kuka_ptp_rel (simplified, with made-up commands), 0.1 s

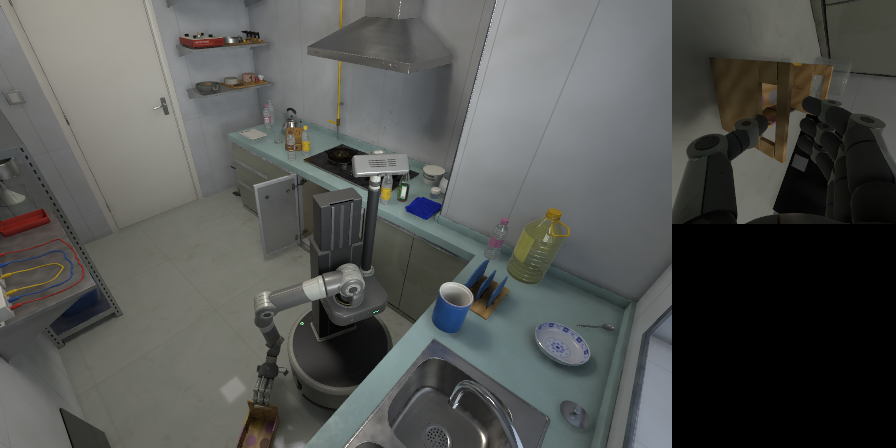R joints 100 96 -10 91 -42 -82 21, 115 -476 183, 71 -45 -55, 46 -29 84, 42, tips 0 -34 176, 30 31 178, 0 32 178, -30 32 178. Torso joints 418. Base. Camera 959 -483 1859, -74 33 -59, 40 92 2

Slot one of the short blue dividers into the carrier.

PTP_REL {A1 -0.77, A2 -1.52, A3 -1.87, A4 2.58, A5 1.34, A6 -2.79, A7 1.04}
GRIP(41.8)
